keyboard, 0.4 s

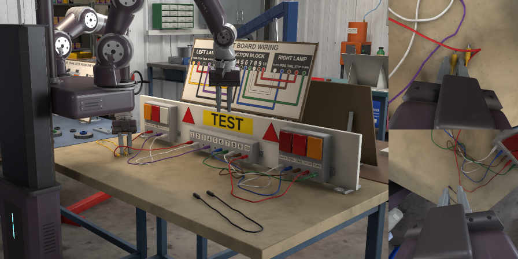R 93 268 1553, 1 99 14, 100 0 -4, 21. L -270 514 1946, 9 92 -39, -97 -1 -25, 21. Base. Camera 530, 0 21 98, 100 0 0

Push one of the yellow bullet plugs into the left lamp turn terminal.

L> f1 x21
